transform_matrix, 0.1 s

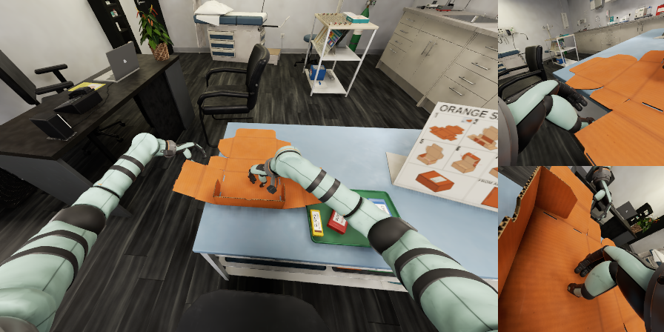R 531 10 15, 0 0 -100, 57 82 0, 22, tips 12 22 104, 18 54 105, 3 58 105. L 625 252 29, -13 -57 -81, -94 34 -8, 24, tips 13 -21 104, 18 -57 106, 3 -58 105. Base. Head 4 40. Camera 165 7 542, 65 6 -76, 8 -100 -1
right matrix: -0.820 0.572 -0.003 0.531 0.572 0.820 -0.002 0.010 0.001 -0.004 -1.000 0.015; gripper: 0.022; thumb: 0.012 0.022 0.104; index: 0.018 0.054 0.105; middle: 0.003 0.058 0.105
left matrix: -0.327 -0.936 -0.134 0.625 -0.750 0.343 -0.565 0.252 0.575 -0.084 -0.814 0.029; gripper: 0.024; thumb: 0.013 -0.021 0.104; index: 0.018 -0.057 0.106; middle: 0.003 -0.058 0.105
base: 0.000 0.000 0.000
head: 0.078 0.691

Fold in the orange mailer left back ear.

right matrix: -0.820 0.573 -0.002 0.531 0.573 0.820 0.000 0.010 0.001 -0.001 -1.000 0.006; gripper: 0.023; thumb: 0.013 0.022 0.105; index: 0.018 0.057 0.105
left matrix: -0.325 -0.936 -0.132 0.627 -0.753 0.341 -0.563 0.246 0.572 -0.083 -0.816 0.017; thumb: 0.013 -0.020 0.104
head: 0.077 0.691
